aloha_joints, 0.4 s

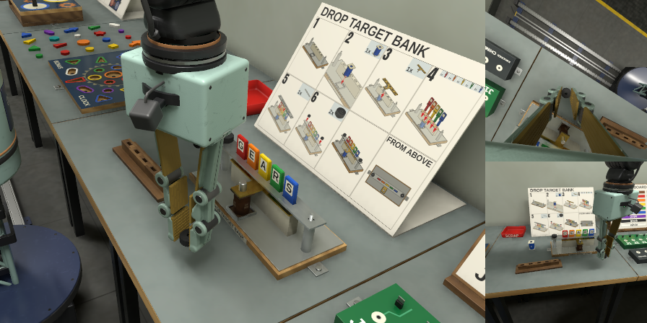R joints 72 43 97 1 40 -97, 286 -776 87, 1 0 -100, -42 91 -1, 24. Torso joints 143. Base. Camera 81 -1218 506, 45 71 -54, 86 -51 6
[1.257, 0.752, 1.687, 0.017, 0.694, -1.702, 0.14, 0.143, 0.000, 0.000, 0.000]

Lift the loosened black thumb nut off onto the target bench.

[1.272, 0.799, 1.724, 0.000, 0.618, -1.552, 0.00, 0.143, 0.000, 0.000, 0.000]
